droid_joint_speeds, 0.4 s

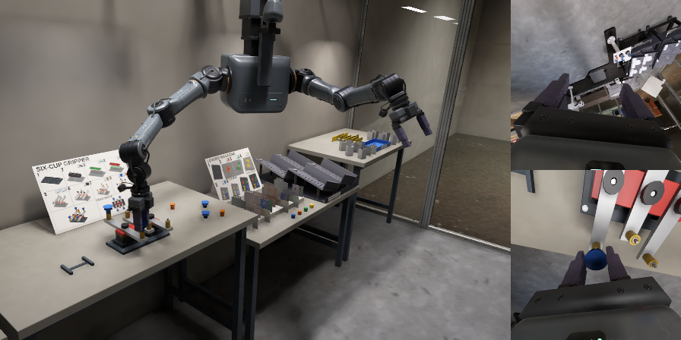R joints 52 53 -54 34 -73 -14 8, 474 -620 978, 1 0 -100, -81 59 -1, 38. L joints 78 8 -22 37 -18 -87 21, 808 307 1358, 43 36 -83, -9 93 36, 94. Torso joints 632. Base. Camera 1877 -743 1658, -88 36 -31, 36 93 5

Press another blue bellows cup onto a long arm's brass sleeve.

[0.02, 0.02, 0.01, 0.04, -0.04, -0.02, 0.03, 0.72, 0.01, 0.00, 0.00, -0.01, 0.00, 0.01, 0.00, 0.00, 0.000, 0.000, 0.000, 0.000]
